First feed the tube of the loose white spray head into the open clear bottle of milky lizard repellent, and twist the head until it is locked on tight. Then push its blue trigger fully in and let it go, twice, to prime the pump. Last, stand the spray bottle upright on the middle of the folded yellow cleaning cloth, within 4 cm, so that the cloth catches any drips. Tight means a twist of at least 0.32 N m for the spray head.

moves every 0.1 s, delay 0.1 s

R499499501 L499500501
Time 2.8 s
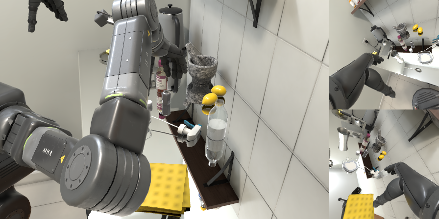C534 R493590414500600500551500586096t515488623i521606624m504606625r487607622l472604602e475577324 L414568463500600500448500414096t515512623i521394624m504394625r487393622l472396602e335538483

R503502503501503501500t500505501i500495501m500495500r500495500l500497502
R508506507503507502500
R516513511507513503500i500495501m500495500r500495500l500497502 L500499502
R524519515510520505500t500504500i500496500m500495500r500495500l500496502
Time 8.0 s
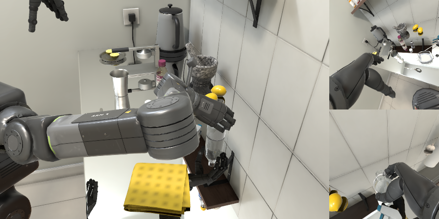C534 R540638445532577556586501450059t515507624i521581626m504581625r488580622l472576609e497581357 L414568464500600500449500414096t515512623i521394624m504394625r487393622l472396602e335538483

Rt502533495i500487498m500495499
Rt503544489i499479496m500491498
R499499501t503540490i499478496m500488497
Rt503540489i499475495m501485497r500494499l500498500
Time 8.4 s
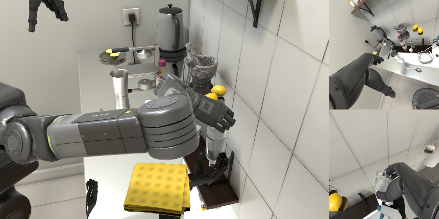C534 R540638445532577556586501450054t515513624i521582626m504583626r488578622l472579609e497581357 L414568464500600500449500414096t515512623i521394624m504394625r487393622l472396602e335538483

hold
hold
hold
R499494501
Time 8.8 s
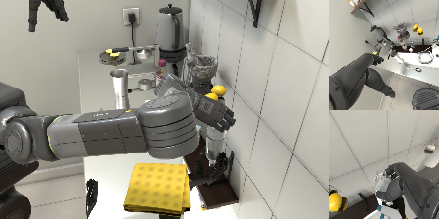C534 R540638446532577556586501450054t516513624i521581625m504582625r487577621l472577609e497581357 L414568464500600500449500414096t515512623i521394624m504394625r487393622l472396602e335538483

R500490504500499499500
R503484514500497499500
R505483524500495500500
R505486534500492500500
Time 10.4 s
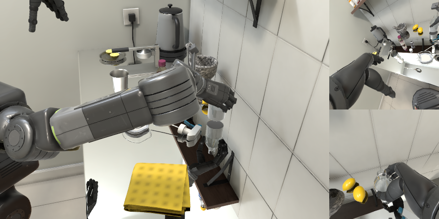C534 R542634467519577561595500470054t515513624i521581625m504583626r487576621l472577609e497574371 L414568464500600500449500414096t515512623i521394624m504394625r487393622l472396602e335538483

hold
hold
hold
R499501500
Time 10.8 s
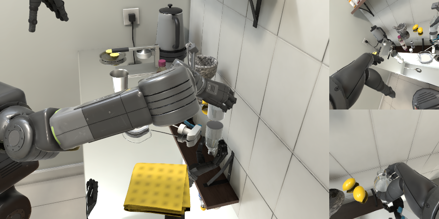C534 R542634466519577561595500470054t515513624i521581625m504583626r487576621l472577609e497574371 L414568464500600500448500414096t515512623i521394624m504394625r487393622l472396602e335538483

R499504500
R499507500
R499508500
R498506500
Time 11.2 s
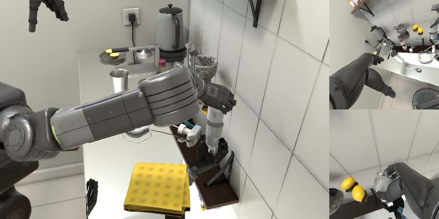C534 R542637466519577561595500470054t515513624i521581625m504583626r487576621l472577609e498575371 L414568464500600500449500414096t515512623i521394624m504394625r487393622l472396602e335538483

R498504500
hold
R499500499t502531493i499481497m500489498r501496500
Rt500511499i500494500m500496500r500499500
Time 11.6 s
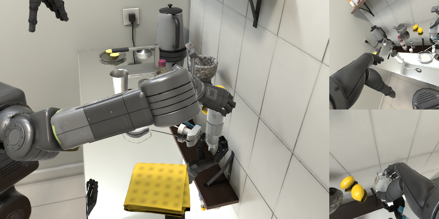C534 R542638466519577561595500470054t515513624i521581625m504583625r488576621l472577609e498575372 L414568464500600500449500414096t515512623i521394624m504394625r487393622l472396602e335538483

R499500500t500499500i500501500m500501500r500501500l500501500
Rt499499500i500501500l500502500
Rt499499500i500502500m500502500r500502500l500503500
Rt499499500i500502500m500502500r500503500l500503500
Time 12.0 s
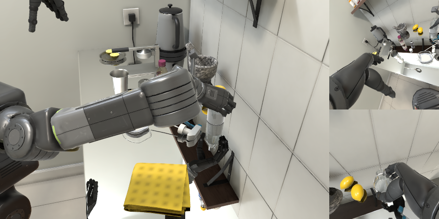C534 R542639466519577561595500470059t515510624i522584626m504584626r488578621l472578609e498575372 L414568464500600500449500414096t515512623i521394624m504394625r487393622l472396602e335538483

Rt500495500i499505500m500506500r500508500l500507500
Rt500490500i499511500m500510500r500513500l501511499
Rt500488500i499513500m500512500r500515500l500513498
Rt500492500i500508500m500508500
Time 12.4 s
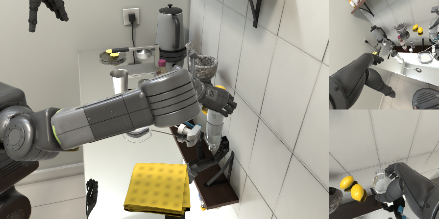C534 R542639466519577561595500470078t515501625i521594626m504594626r487590622l473590609e498575372 L414568464500600500448500414096t515512623i521394624m504394625r487393622l472396602e335538483

Ri500501500m500502500
Rl500503499
hold
hold
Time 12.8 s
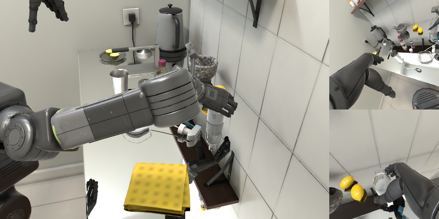C534 R542639466519577561595500470083t515498624i521595626m504596626r487595622l472596607e498575372 L414568464500600500448500414096t515512623i521394624m504394625r487393622l472396602e335538483

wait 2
R498494496
R496488491t500502500i500499500m500498500r500497500l500498501
R493481484t500508500i500494500m500493500r500491500l500493503
R489479479499501501500t500511500i500490500m500489500r500488500l500489503
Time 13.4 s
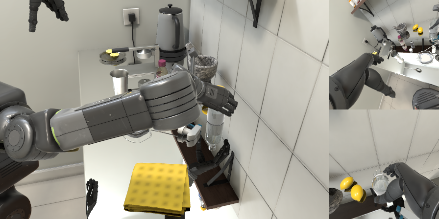C534 R541634463519577561595500470078t515500625i521594626m504594626r488592622l472594608e497575366 L414568464500600500448500414096t515512623i521394624m504394625r487393622l472396602e335538483

R483487476495504504500t500511500i500490500m500489500r500488500l500489502
R478497476489506507500t500511500i500491500m500488500r500488500l500488500
R476508479482507512500t500510500i500490500m500488500r500489500l500490499
R476515483477508515500t500510500i500490500m500489500r500495500l500497500
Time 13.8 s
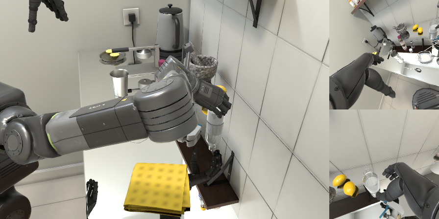C534 R533633452516586549592505462051t515514625i521581626m504579626r487577622l472578609e495572363 L414568463500600500449500414096t515512623i521394624m504394625r487393622l472396602e335538483

R479516487475507517500t500508500i500495500m500494500r500496500l500497500
R483514490475505517500t500503500i500495500
R488509494481503514500t500499499i500497499m500499499
R492505496487502509500t500505499i500493499m500497499
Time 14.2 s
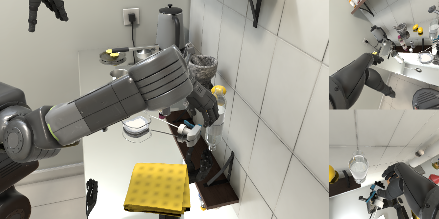C534 R526639447498598519587511452038t515520624i521573626m504573626r488573622l472575609e493565375 L414568464500600500448500414096t515512623i521394624m504394625r487393622l472396602e335538483

R495502498493501505500t500501500i500499500m500499500
hold
Rm500501500
hold
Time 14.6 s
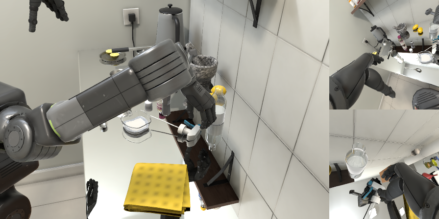C534 R524640446493599513586512451036t515521624i521572626m504572625r488573622l472575609e493564378 L414568464500600500448500414096t515512623i521394624m504394625r487393622l472396602e336538483

hold
R499503501t500503500i500497500m500499500r500498500l500498500
R499508501499500500500t501508499i500495499m500498500
R498513502499501500500t500503500i500497500m500499500
R498516503499501500500t500499500i500501500
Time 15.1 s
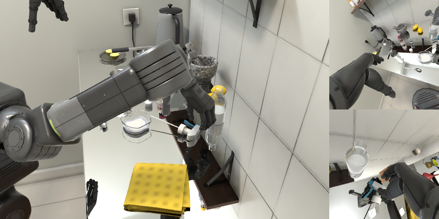C534 R524644446493599512586512450028t515526624i521568625m504571625r488571622l472573609e494565380 L414568464500600500448500414096t515512623i521394624m504394625r487393622l472396602e335538483

R498518503
R498516502
R498512501
R498508501
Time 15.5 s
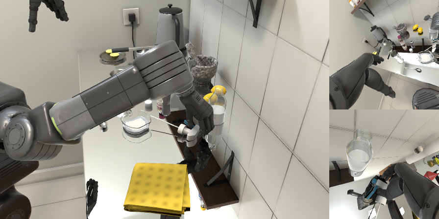C534 R524651447493599511586512450033t515523624i521571626m504571625r488571622l472573609e495567383 L414568464500600500449500414096t515512623i521394624m504394625r487393622l472396602e335538483

hold
R498500500
hold
R499499500t500505500i500494500m500495500r500495500l500495500
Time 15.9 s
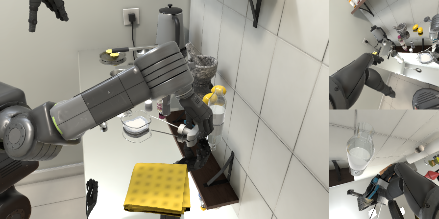C534 R524652448493599511586512450033t515523624i521571626m504571625r488571622l472573609e495568384 L414568464500600500448500414096t515512623i521394624m504394625r487393622l472396602e335538483

hold
Ri500494500m500495500r500495500l500495500
Rt500504500i500494500m500495500r500495500l500495500
Rt500504500i500494500m500495500r500495500l500495500
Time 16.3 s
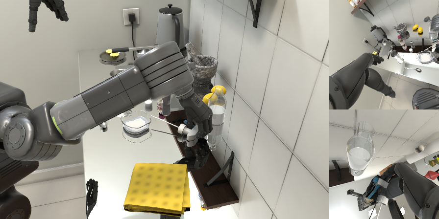C534 R524652448493599511586512450022t515528624i521564626m504565625r488565622l472567609e495568384 L414568464500600500449500414096t515512623i521394624m504394625r487393622l472396602e335538483

Rt500504500i500494500m500495500r500495500l501494500
Rt500499500i500499499m500495500r500495500l501494500
Rt501508498i500494498m500499499r500493500l500494500
Rt502524492i500487495m500496497r500495500
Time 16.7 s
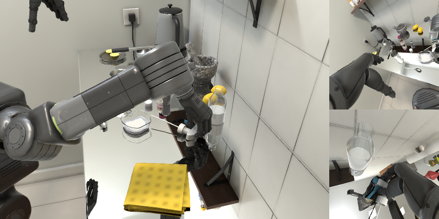C534 R524652448493599511586512450018t515527625i521561625m504561626r487559622l473560609e495568384 L414568464500600500448500414096t515512623i521394624m504394625r487393622l472396602e335538483

Rt504537484i499481493m500493496r500496498
Rt504539481i499479491m500492496r501494498
Rt503538482i498478491m500491497r501493497l500499500
Ri498476490r501494498
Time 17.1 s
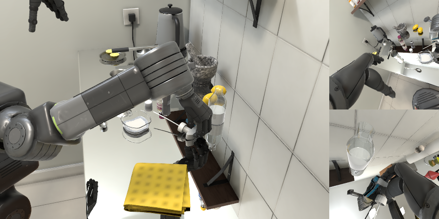C534 R524652448493599511586512450015t517531624i521561626m504561624r487559622l472558609e495568384 L414568464500600500449500414096t515512623i521394624m504394625r487393622l472396602e335538483

hold
Rt502536483m501491496
R499498500
R499494500
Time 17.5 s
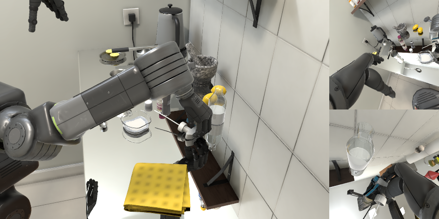C534 R524652448493599511586512450015t517531624i521562626m504560625r487558622l472557609e495568384 L414568464500600500449500414096t515512623i521394624m504394625r487393622l472396602e335538483

R499487500
R500477500
R501468501500499498500
R503462502501494494500t500536483
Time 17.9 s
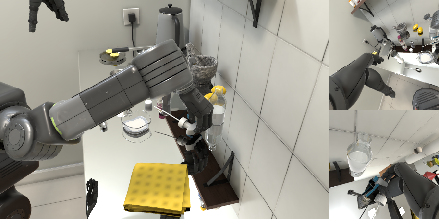C534 R524644448494599511586511450015t517531624i522561626m504560625r487558622l472557609e493565382 L414568464500600500448500414096t515512623i521394624m504394625r487393622l472396602e335538483

R506459504502489489500
R508457506503484484500
R509456508504481479500
R509457508505481475500
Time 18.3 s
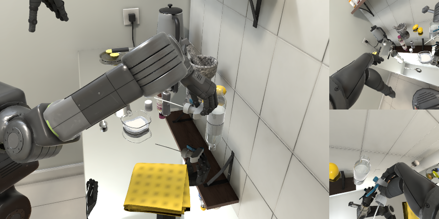C534 R529625451516597517596489473015t517531624i522561626m504560625r487558622l472557609e490560374 L414568464500600500448500414096t515512623i521394624m504394625r487393622l472396602e335538483

R508459509506482474500
R507460510507483473500
R506462510508484473500
R505464510507485472500t500536483r501493497
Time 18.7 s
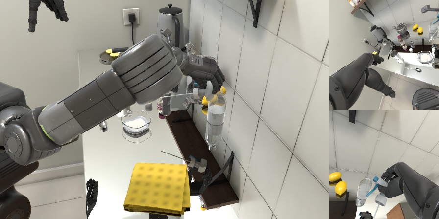C534 R533610454542586531591459491015t517531624i522561626m504560625r487558622l472557609e488559365 L414568464500600500448500414096t515512623i521394624m504394625r487393622l472396602e336538483

R505466511507486471500
R504468512507488471500
R503470512507489472500
R502471512507489471500e506510498
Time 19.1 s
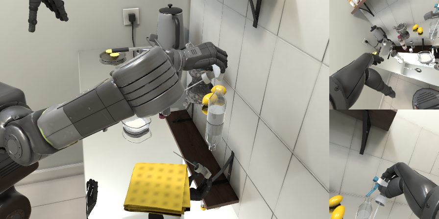C534 R536596460564560548568427501015t516531624i522561626m504560625r488558622l472557609e489563361 L414568464500600500448500414096t515512623i521394624m504394625r487393622l472396602e335538483

R503472512506490470500
R503473513506490469500
R503474514505491469500
R502477513504492471500e507508510
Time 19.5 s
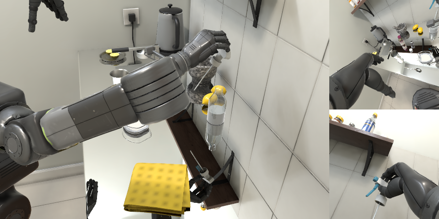C534 R538583466575525561531405502015t516531624i522561626m504560625r488558622l472557609e492567363 L414568464500600500449500414096t515512623i521394624m504394625r487393622l472396602e335538483

R501479512503492473500t499536483e505504511
R500484509502494480500
R499489506501496487500
R499494503501498493500
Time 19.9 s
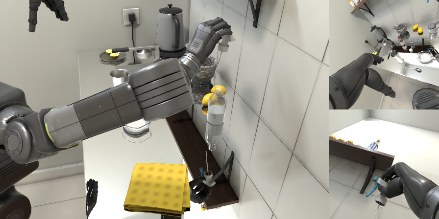C534 R538576470573502568502400501015t516531624i522561626m504560625r488558622l472557609e494568366 L414568464500600500448500414096t515512623i521394624m504394625r487393622l472396602e335538483

hold
hold
hold
R498502500498500499500
R498506499497500497500
